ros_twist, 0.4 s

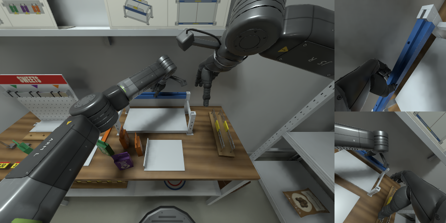R 455 -119 310, 0 0 -100, 100 0 0, 96, tips 15 -12 123, 21 106 124, 4 106 125, -13 107 122, -28 104 102. L 679 62 151, -4 46 -89, -98 18 13, 17, tips 15 -30 124, 20 -64 126, 4 -61 126, -13 -58 121, -27 -58 109. Base. Head 0 37. Camera 131 -1 523, 73 0 -68, 0 -100 0

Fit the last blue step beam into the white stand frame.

right_twist: {linear: {x: 0.000, y: 0.000, z: 0.000}, angular: {x: 0.00, y: 0.00, z: 0.00}}
right_gripper: {position: 0.096}
right_thumb: {thumb_x: 0.000, thumb_y: 0.000, thumb_z: 0.000}
right_index: {index_x: 0.000, index_y: 0.000, index_z: 0.000}
right_middle: {middle_x: 0.000, middle_y: 0.000, middle_z: 0.000}
right_ring: {ring_x: 0.000, ring_y: 0.000, ring_z: 0.000}
right_little: {little_x: 0.000, little_y: 0.000, little_z: 0.000}
left_twist: {linear: {x: -0.002, y: 0.000, z: -0.001}, angular: {x: 0.00, y: 0.00, z: 0.00}}
left_gripper: {position: 0.042}
left_thumb: {thumb_x: 0.000, thumb_y: 0.022, thumb_z: 0.000}
left_index: {index_x: 0.003, index_y: -0.019, index_z: 0.000}
left_middle: {middle_x: 0.000, middle_y: -0.025, middle_z: 0.000}
left_ring: {ring_x: 0.000, ring_y: -0.034, ring_z: 0.000}
left_little: {little_x: 0.000, little_y: -0.041, little_z: 0.001}
cmd_vel: {linear: {x: 0.000, y: 0.000}, angular: {z: 0.000}}
head: {pan: 0.00, tilt: 0.00}
